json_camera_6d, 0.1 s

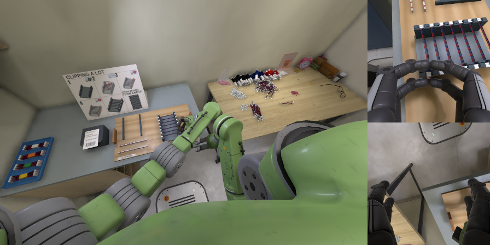R 148 130 636, 0 45 90, -100 -3 2, 126, tips 18 -79 144, 18 78 144, -18 78 144, -18 -78 144. L -27 58 745, -64 45 62, -8 -84 53, 0, tips 18 8 130, 18 -6 130, -18 -8 131, -18 9 131. Base. Camera 721, 0 -53 -85
{"right": {"position": [0.148, 0.130, 0.636], "rotation": [-0.034, 0.895, -0.445, -0.999, -0.029, 0.018], "gripper": 0.126, "thumb": [0.018, -0.079, 0.144], "index": [0.018, 0.078, 0.144], "middle": [-0.018, 0.078, 0.144], "ring": [-0.018, -0.078, 0.144]}, "left": {"position": [-0.027, 0.058, 0.745], "rotation": [-0.761, -0.290, -0.580, -0.081, -0.845, 0.529], "gripper": 0.000, "thumb": [0.018, 0.008, 0.130], "index": [0.018, -0.006, 0.130], "middle": [-0.018, -0.008, 0.131], "ring": [-0.018, 0.009, 0.131]}, "base": [0.000, 0.000, 0.000]}

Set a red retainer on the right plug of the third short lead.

{"right": {"position": [0.148, 0.130, 0.636], "rotation": [-0.034, 0.896, -0.444, -0.999, -0.028, 0.018], "gripper": 0.126, "thumb": [0.018, -0.079, 0.144], "index": [0.018, 0.079, 0.144], "middle": [-0.018, 0.079, 0.144], "ring": [-0.018, -0.079, 0.144]}, "left": {"position": [-0.027, 0.059, 0.745], "rotation": [-0.786, -0.245, -0.568, -0.116, -0.843, 0.525], "gripper": 0.000, "thumb": [0.018, 0.007, 0.130], "index": [0.018, -0.004, 0.129], "middle": [-0.018, -0.004, 0.129], "ring": [-0.018, 0.005, 0.129]}, "base": [0.000, 0.000, 0.000]}
